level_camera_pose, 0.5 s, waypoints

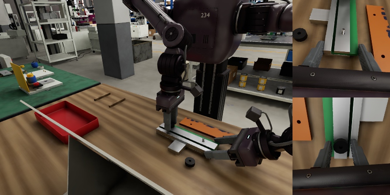R 66 347 504, 0 100 0, -57 0 -82, 35. L 183 370 402, -64 53 56, 65 0 76, 63. Base. Camera 1240, -2 43 90, 100 5 0
R517587376500600500443500418035 L546592350436553556565500576063 B500500500

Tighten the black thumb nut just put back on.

R517587376500600500535500407012 L546592350436553556566500575048
